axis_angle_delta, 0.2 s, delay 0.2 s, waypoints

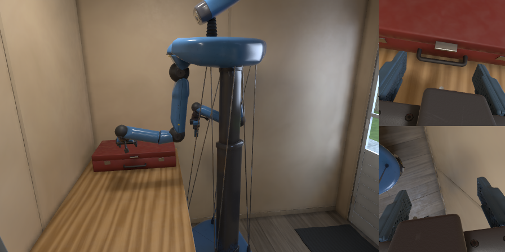R 343 -168 212, 27 -21 -94, 74 -58 35, 94. L 405 393 234, 60 -48 -64, -63 -78 0, 94. Base. Camera -983 1154 785, 70 -66 -27, -69 -72 -2

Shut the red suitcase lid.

right position: 0.1 0.0 0.0; rotation: -0.42 0.90 0.11 0.1
left position: 0.1 0.4 2.5; rotation: 0.61 0.79 -0.07 3.7
base: 0.0 0.0 0.0
